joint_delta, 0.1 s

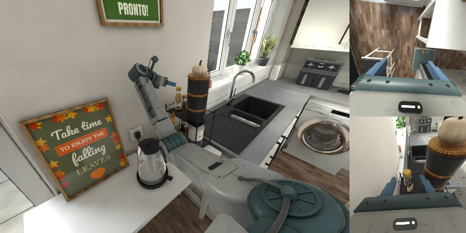R joints 62 15 68 -56 -99 49, 725 -572 1332, 4 -91 -42, -100 -5 1, 64. L joints -16 144 122 133 -50 24, 451 379 1248, 0 0 -100, 0 -100 0, 110. Torso joints 865. Camera 122 -60 1599, 63 -58 -52, -68 -74 0

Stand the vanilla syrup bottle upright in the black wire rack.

R508473525469475476500 L500501500501500500500
